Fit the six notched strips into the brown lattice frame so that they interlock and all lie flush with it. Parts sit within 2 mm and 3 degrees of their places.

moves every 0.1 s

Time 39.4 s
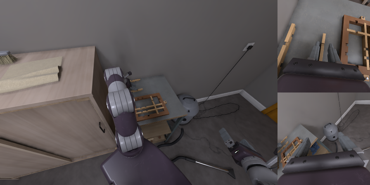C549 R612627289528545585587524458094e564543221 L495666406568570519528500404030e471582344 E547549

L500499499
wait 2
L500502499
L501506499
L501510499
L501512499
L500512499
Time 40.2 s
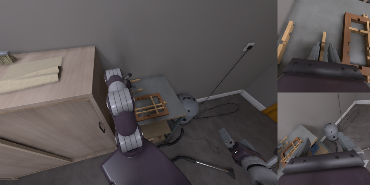C549 R612627289528545585587524458094e564543221 L495671406568570519527500404030e471585345 E547549

L500511499
L500509499
L500506499
hold
L500500499
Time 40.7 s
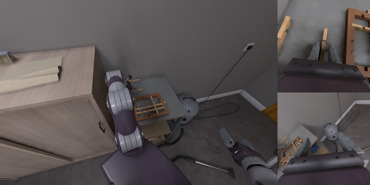C549 R612627289528545585587524458094e564543221 L495675406568570519527500404030e470588346 E547549

hold
hold
L500498499500500500470
hold
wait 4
L500495499
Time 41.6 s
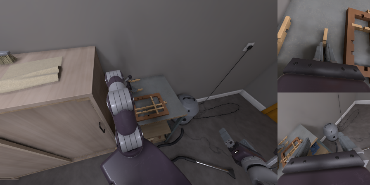C549 R612627289528545585587524458094e564543221 L495675406568570519528500404011e470588346 E547549

L500490499
L501484498
L501480497500498500500
L502477493500492500500
L504476487499486501500
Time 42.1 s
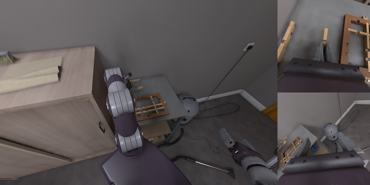C549 R612627289528545585587524458094e564543221 L495667405567570523533500406011e472581342 E547549

L506476480498479505500
L507478474495473508500
L507483470492469510500
L506487468490468510500
L506492467488468510500
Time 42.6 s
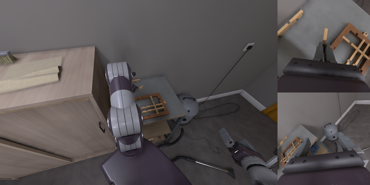C549 R612627289528545585587524458094e564543221 L498657392539581543575500433011e483560321 E547549

L506497466487467508500
L507502465489466506500
L508506466492467503500
L506506476498475501500
L504506486503485500500
